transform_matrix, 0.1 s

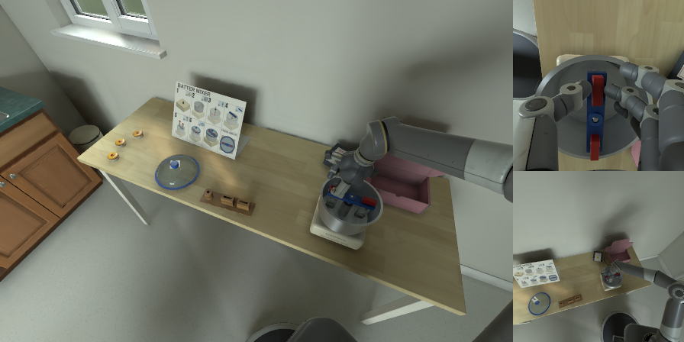R 524 374 235, -2 19 -98, 91 41 7, 17, tips 0 -22 176, 30 36 178, 0 18 175, -30 36 178. Base. Head 48 51. Camera -8 213 909, 42 47 -78, 74 -67 0
matrix: -0.410 0.912 -0.015 0.524 0.893 0.405 0.195 0.374 0.184 0.066 -0.981 0.235; gripper: 0.017; thumb: 0.000 -0.022 0.176; index: 0.030 0.036 0.178; middle: 0.000 0.018 0.175; ring: -0.030 0.036 0.178
base: 0.000 0.000 0.000
head: 0.836 0.890

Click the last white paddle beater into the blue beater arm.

matrix: -0.411 0.912 -0.012 0.510 0.904 0.409 0.126 0.371 0.120 0.041 -0.992 0.253; gripper: 0.042; thumb: 0.000 -0.036 0.176; index: 0.030 0.040 0.178; middle: 0.000 0.031 0.177; ring: -0.030 0.040 0.178
